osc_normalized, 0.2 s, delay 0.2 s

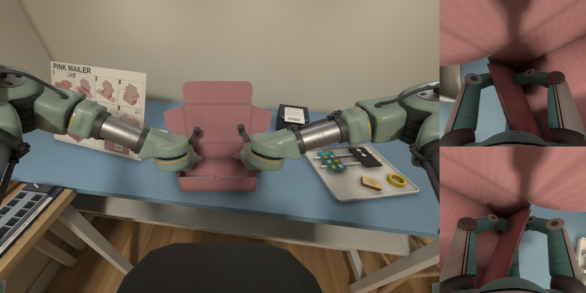R 559 -109 26, 66 -1 -75, -2 -100 0, 9, tips 0 -15 131, 9 7 130, -9 7 130. L 560 119 16, 65 4 -76, 1 -100 -5, 3, tips 0 11 131, 5 -7 131, -6 -7 131. Base. Head 0 41. Camera 106 -1 478, 75 0 -66, 0 -100 0

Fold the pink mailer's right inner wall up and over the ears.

[0.009, 0.001, -0.009, 0.000, -0.006, 0.004, 0.99, 0.000, 0.011, 0.000, -0.009, -0.003, -0.004, 0.014, -0.006, -0.006, 0.000, 0.000, 0.000, 0.000, 0.000, 0.000, 0.93, 0.000, 0.000, 0.000, 0.000, 0.000, 0.000, 0.000, 0.000, 0.000, 0.000, 0.000, 0.000, 0.000, 0.000]
